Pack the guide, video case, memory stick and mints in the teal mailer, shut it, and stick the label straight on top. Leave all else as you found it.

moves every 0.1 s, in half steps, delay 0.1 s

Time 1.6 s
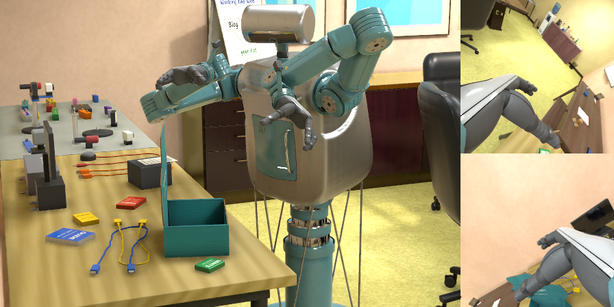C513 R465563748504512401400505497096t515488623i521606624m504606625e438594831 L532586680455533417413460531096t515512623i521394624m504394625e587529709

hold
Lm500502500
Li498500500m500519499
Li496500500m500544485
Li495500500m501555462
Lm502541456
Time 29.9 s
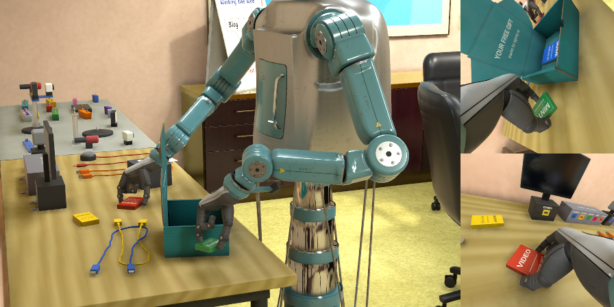C513 R424654771488591460404500530039t516509625i515581626m506544574e492577835 L485642644482596477579500439027t515483624i515427626m506455565e583594639

hold
Rt499501500i500498500
Rt500506500i501494499m500500498
Rt501512499i502489498m500500497
Rt500513499i501488498m500500497
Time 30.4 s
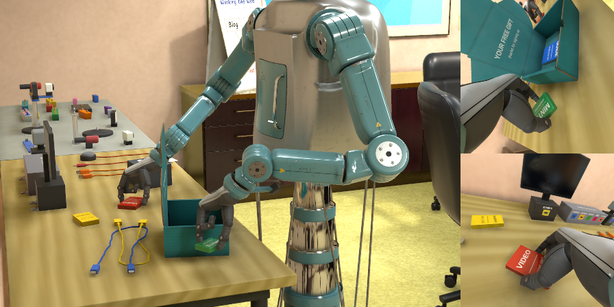C513 R424654771488591460405500530037t516509625i515578625m506544573e492577835 L485642644482596477579500439027t515483624i515427626m506455565e583594639

R498500500t500515498i501487498m500500497
R498492500m500500497
R502482498m500500497
R512470493t501514499m500500497e495484512
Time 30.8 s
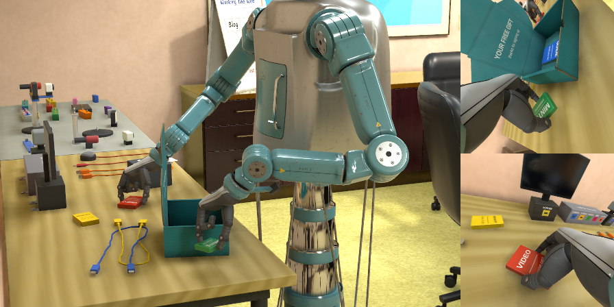C513 R424652771487591460404500530036t515510624i515578625m506544569e492576835 L485642644482596477579500439027t515483624i515427626m506455565e583594639

R525462486500498500500
R544458471500492500500m500500497
R563460460500486500500
R577464451500484500500m500500497
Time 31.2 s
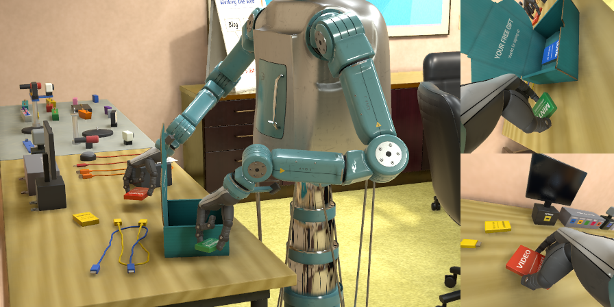C513 R433644765490591459403500524036t515510624i515578625m506544565e493573839 L485642644482596477579500439027t515483624i515427626m506455565e583594639

R583468448500484500500
R586472444500484500500e510508499
R586472442500484500500m500501499
R582470438500484500500
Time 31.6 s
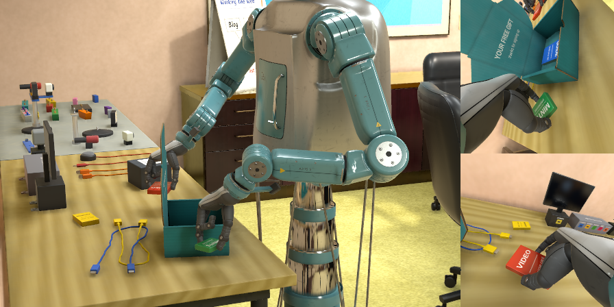C513 R451637753494591458401499513036t515510624i515578625m506544563e496575839 L485642644482596477579500439027t515483624i515427626m506455565e583594639

R578472435500484498500
R571474429500486498500
R565478420500486500500e503548448
R550482410500488500500e497552430
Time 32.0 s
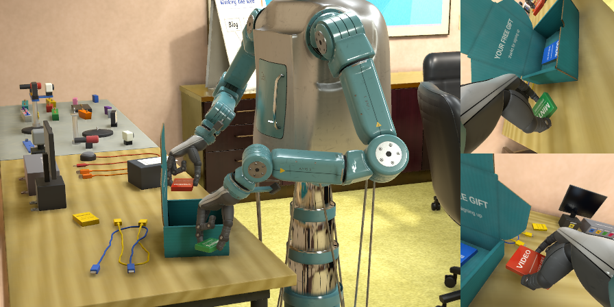C513 R467632738499591458400500502036t515510624i515578625m506545563e497584830 L485642644482596477579500439027t515483624i515427626m506455565e583594639

R536486405500492500500e496554416
R523492400498494498500e496550404
R513496395e493544396
R507498393500496500500e493534392
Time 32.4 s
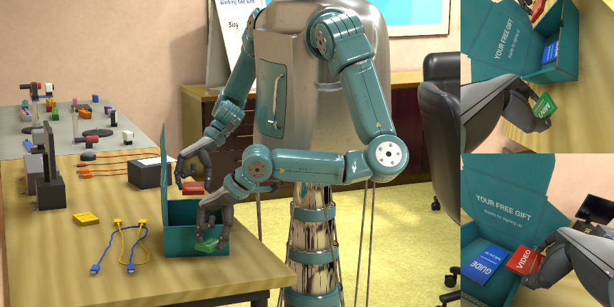C513 R473630716501591458400500497036t515510624i515578625m506545563e496595810 L485642644482596477579500439027t515483624i515427626m506455565e583594639

R505498395500496500500e495524394
R506498403500496500500e498514404
R505500418e499508420
R504500442
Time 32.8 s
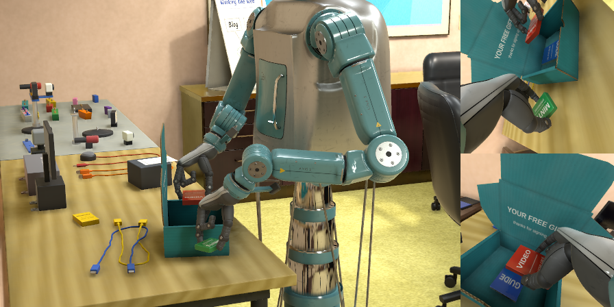C513 R473630695502591458400500495036t515510624i515578625m506545563e495599789 L485642644482596477579500439027t515483624i515427626m506455565e583594639

R502498464
R501498484
hold
hold
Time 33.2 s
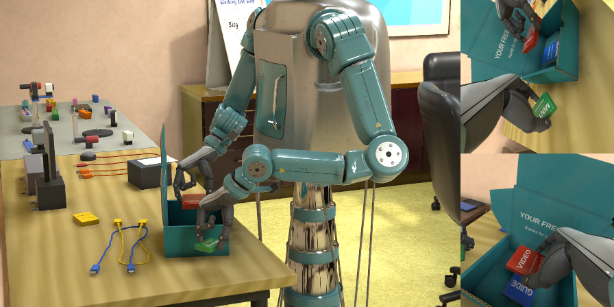C513 R474630690502591458400500495036t515510624i515578625m506545563e496599784 L485642644482596477579500439027t515483624i515427626m506455565e583594639

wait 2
R496510500
R494522500
R494540500
R494554498
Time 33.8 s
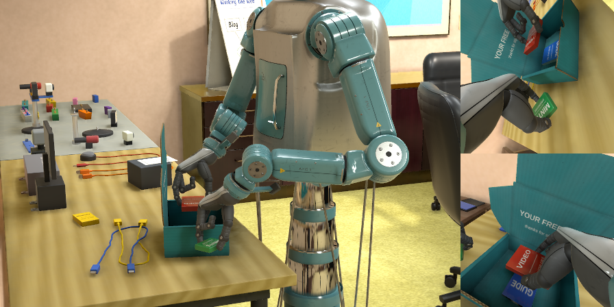C513 R473633690502591458400500495036t515510624i515578625m506545563e496599785 L485642644482596477579500439027t515483624i515427626m506455565e583594639

R496562498e506502504
R498560500e504502502
R500550502
R502536500 Lt499494500i501506499
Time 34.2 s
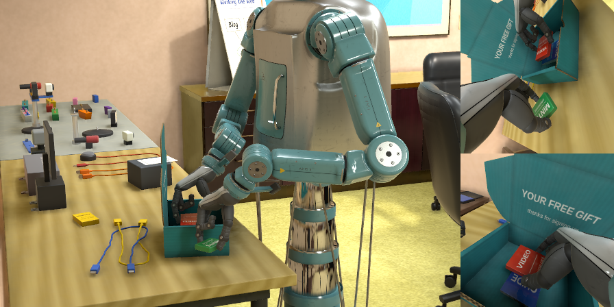C513 R472646690502591458400500495036t515510624i515578625m506545563e498600785 L485642644482596477579500439027t515483624i515427626m506455565e583594639

R500520500
R500512500t501511500i501490499
Rt500504500i500497500
R500498500t500499500i500501500
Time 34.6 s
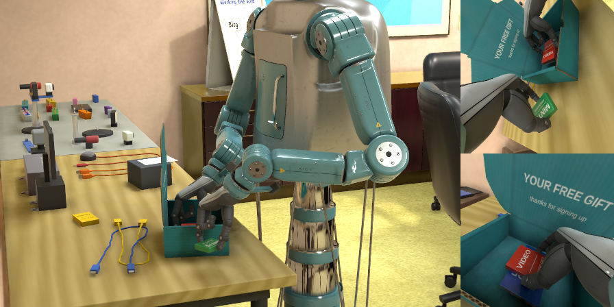C513 R472650690502591458400500495037t515510624i515578625m506545563e499600785 L485642644482596477579500439027t514483625i515427625m506455565e583594639

R500496500t500499500i500501500
Rt500498500i500501500
R500498500t500498500i500502500
Rt500496500i500504500
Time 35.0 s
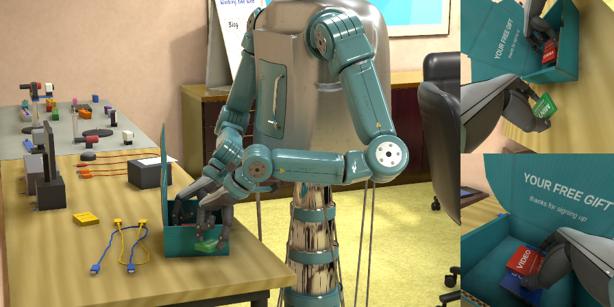C513 R472650690502591458400500495040t515508624i515580625m506545563e499600785 L485642644482596477579500439027t514483625i515427625m506455565e583594639

Rt500497500i500504500m500500501
Rt500501500i500504500m500499505 Lt501493499
R500498500m500498507
R500490500m500499507
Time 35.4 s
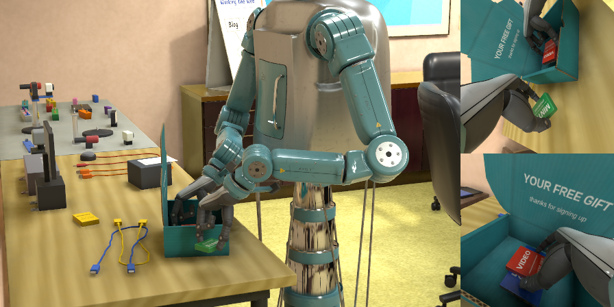C513 R472649690502591458400500495044t515506624i515585625m506544566e499600785 L485642644482596477579500439027t514483625i515427625m506455565e583594639

R500476500m500500506
R500456502t500501500
R501440508m500500503e485492509
R504436524500498500500
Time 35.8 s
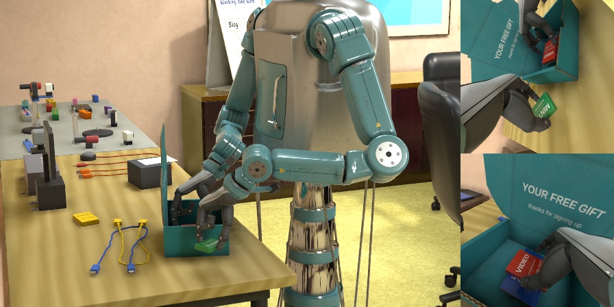C513 R472642691502591458400500495042t515507624i515585625m506543573e497599786 L485642644482596477579500439027t514482625i515427625m506455565e583594639

R505440542502498500500t500498500i500503500
R508454566
R512468583504498502500i500502500e495490576
R514480597e498484590
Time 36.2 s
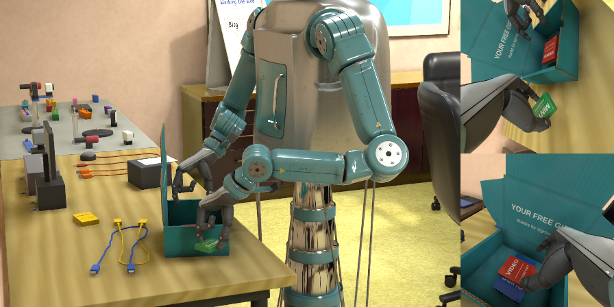C513 R474631702502591459400500494044t515506624i515588625m506543574e496598798 L485642644482596477579500439027t514482625i515427625m506455565e583594639

R515484601504498500500e502476598
R513484601504498500500e505466600
R509484600504498502500e502458596
R490490587508496503500e495454582 Lt502494499
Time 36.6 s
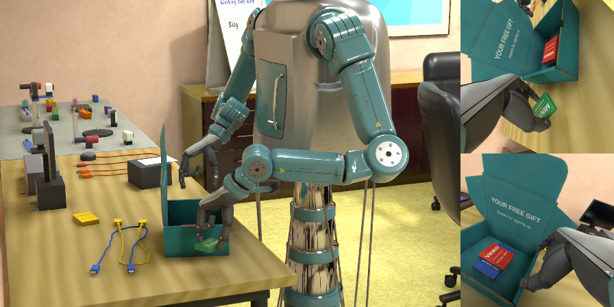C513 R477627724502592461400499492045t515506624i515588625m506543574e497591820 L485642644482596477579500439027t514482625i515427625m506455565e583594639

R469494570510494503500e484452563
R441500550516492503500e469454540
R418506535520490507500e457460517
R404510526522488507500
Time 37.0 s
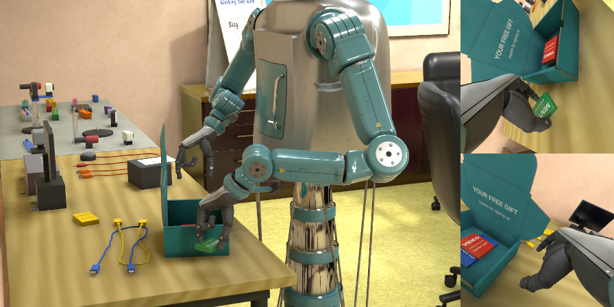C513 R468626738501595470401497487045t515506624i515588625m506543574e491581829 L486642644482596477579500439027t515483624i515427625m506455565e583594639

R399512521522488507500
R397510519522488507500
R397510519523490509500
R397510519523490509500
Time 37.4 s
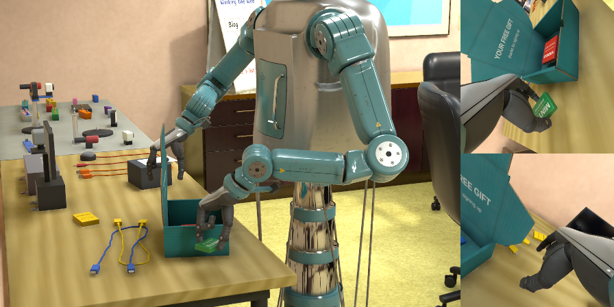C513 R449629743499599485402496478045t515506624i515588625m506543574e484577828 L485642644482596477579500439027t515483624i515427625m506455565e583594639

R397512519522488507500e458478479
R397512517522488507500e460480473
R401514513523488509500e464486464
R411518494525488508500
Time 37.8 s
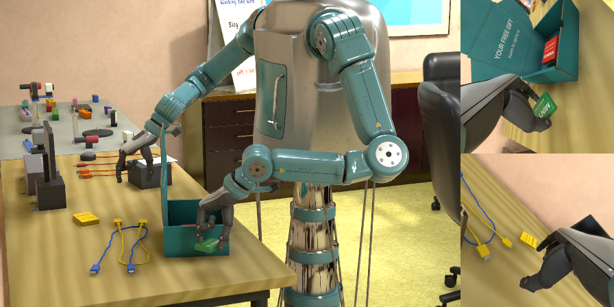C513 R424632748494600503405495468045t515506624i515588625m506543574e473572822 L485642644482596477579500439027t515483624i515427625m506455565e583594639

R422524475527486508500
R434530448527484510500
R447534429529484510500
R459534423527486510500
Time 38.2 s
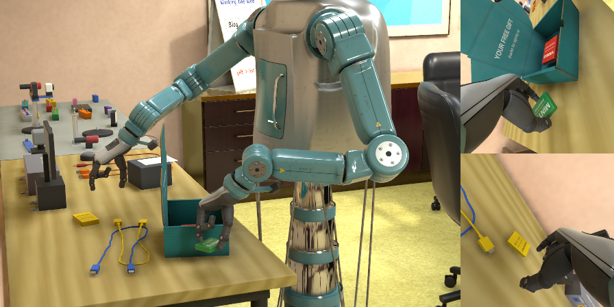C513 R407637742487597522410497457045t515506624i515588625m506543574e466574802 L485642644482596477579500439027t515483624i515427625m506455565e583594639

R467530428523488509500
R478524447516490507500
R488516467510494505500
R493506484
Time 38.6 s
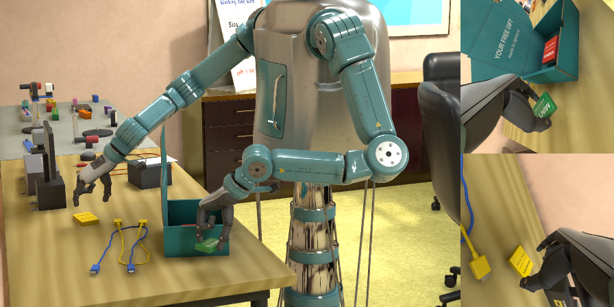C513 R400643729480591535413500450045t515506624i515588625m506543574e465575784 L485642644482596477579500439027t515483624i515427625m506455565e583594639

hold
R500500500500500500500 Lt499494499
hold
R500502502t500502500i500497500
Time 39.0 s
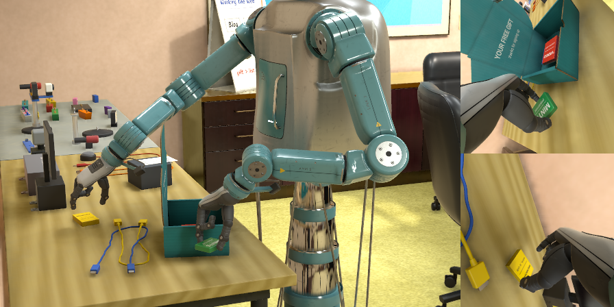C513 R400643728479591536414500450045t515506624i515588625m506543574e465575783 L485642644482596477579500439027t515483624i515427625m506455565e583594639

R498508504t500503500 Lt501492499i501507499
R496518506500498500500t501508500i501493500m500500498 Lt501491499i501509498m500500499
R493530509t500501500i500499500m500501500 Lt501490499i501510498
R491536513502498500500i500501500 Lt501488499i501511498
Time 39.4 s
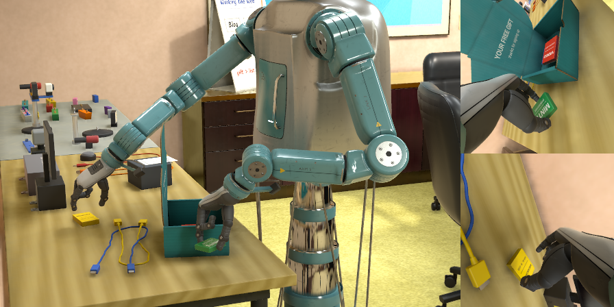C513 R399646729479591536414500449038t515510624i515583625m506543573e466576782 L485642644482596477579500439026t514483624i516427625m506455564e583594639

R491536515m500500501 Lt501486498i501512498m500500499
R491532513t500502500i500497500
R495524510t500504500i500495500 Lt501491498i501509498
R496516504t500505500 Lt501495499i501506499
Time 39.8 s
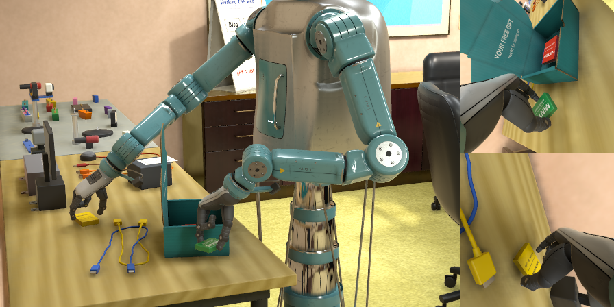C513 R397652732478590537414501448040t515509624i515584625m506544574e467577780 L485642644482596477579500439026t514482624i515427625m506455563e583594639

R498508502t500504500i500495500 Lm500500501
Rt500504500i500495500 Lt500493499
Rt500503500i500495500 Lt500491499i500507499
Rt500504500i500495500 Lt500490499i500509499
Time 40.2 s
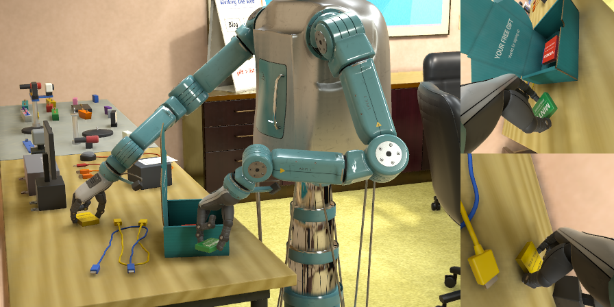C513 R397654732478591537414500448032t515514624i515578625m506544574e467577779 L485642644482596477579500439027t515483624i516427625m506455564e583594639

Rt500502500i500497500 Lt501489499i501510498m500500499
Rt501507499i501492499m500500498 Lt501488498i501512497
Rt501512498i502487498m500500497 Lt501492499i501508498
Rt501512498m500500497 Lt501494499i501505499
